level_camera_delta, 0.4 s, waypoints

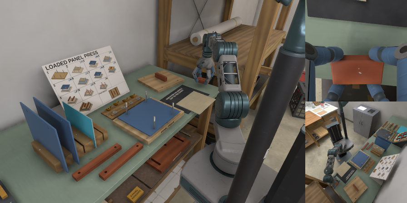R 344 617 1245, 0 100 -1, -23 1 97, 62, tips 0 -40 156, 40 0 157, 0 40 157, -41 0 157. Base. Camera 666, 1 54 84, 100 -2 0

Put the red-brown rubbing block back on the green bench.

R501526499501501500487t500502499i496500499m500496499r504500499 B500500500
